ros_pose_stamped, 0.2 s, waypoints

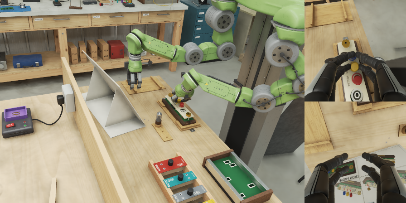R 479 -285 126, 0 0 -100, 14 99 0, 33, tips 18 -24 146, 18 24 147, -18 24 147, -18 -24 147. L 266 -163 81, -16 -59 -79, -97 25 0, 0, tips 18 7 146, 18 -7 146, -18 -17 147, -18 16 147. Base. Camera 955 866 837, -38 -75 -54, -91 41 8
right_pose: {position: {x: 0.4795, y: -0.2846, z: 0.1259}, orientation: {x: -0.071, y: -0.997, z: -0.001, w: 0.001}}
right_gripper: {position: 0.0328}
right_thumb: {thumb_x: 0.0184, thumb_y: -0.0245, thumb_z: 0.1465}
right_index: {index_x: 0.0184, index_y: 0.0243, index_z: 0.1465}
right_middle: {middle_x: -0.0184, middle_y: 0.0240, middle_z: 0.1468}
right_ring: {ring_x: -0.0184, ring_y: -0.0242, ring_z: 0.1470}
left_pose: {position: {x: 0.2662, y: -0.1626, z: 0.0807}, orientation: {x: 0.579, y: -0.748, z: 0.198, w: 0.258}}
left_gripper: {position: 0.0000}
left_thumb: {thumb_x: 0.0180, thumb_y: 0.0066, thumb_z: 0.1458}
left_index: {index_x: 0.0184, index_y: -0.0067, index_z: 0.1459}
left_middle: {middle_x: -0.0184, middle_y: -0.0174, middle_z: 0.1466}
left_ring: {ring_x: -0.0184, ring_y: 0.0155, ring_z: 0.1465}
base: {forward: 0.0000, left: 0.0000, turn_left: 0.000}

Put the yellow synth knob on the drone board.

right_pose: {position: {x: 0.4791, y: -0.2845, z: 0.1262}, orientation: {x: -0.071, y: -0.997, z: -0.001, w: 0.001}}
right_gripper: {position: 0.0327}
right_thumb: {thumb_x: 0.0184, thumb_y: -0.0248, thumb_z: 0.1463}
right_index: {index_x: 0.0184, index_y: 0.0242, index_z: 0.1473}
right_middle: {middle_x: -0.0184, middle_y: 0.0238, middle_z: 0.1469}
right_ring: {ring_x: -0.0184, ring_y: -0.0234, ring_z: 0.1471}
left_pose: {position: {x: 0.2670, y: -0.1626, z: 0.0811}, orientation: {x: 0.581, y: -0.746, z: 0.198, w: 0.257}}
left_gripper: {position: 0.0115}
left_thumb: {thumb_x: 0.0180, thumb_y: 0.0176, thumb_z: 0.1468}
left_index: {index_x: 0.0184, index_y: -0.0168, index_z: 0.1469}
left_middle: {middle_x: -0.0184, middle_y: -0.0193, middle_z: 0.1465}
left_ring: {ring_x: -0.0184, ring_y: 0.0185, ring_z: 0.1465}
base: {forward: 0.0006, left: 0.0005, turn_left: 0.000}
